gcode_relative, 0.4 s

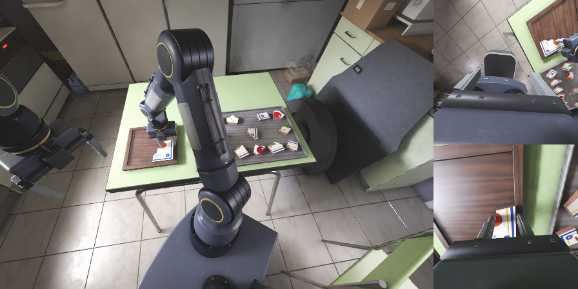R 428 -346 38, 0 1 -100, -79 -61 -1, 48. L 373 -59 318, 0 0 -100, 0 -100 0, 110. Base. Head -60 55. Camera 8 -64 686, 28 -49 -82, -87 -49 0

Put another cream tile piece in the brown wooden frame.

T1 G91 G1 X-10.2 Y-9.3 Z22.7 A-0.3 B-0.1 C2.0 S60.3
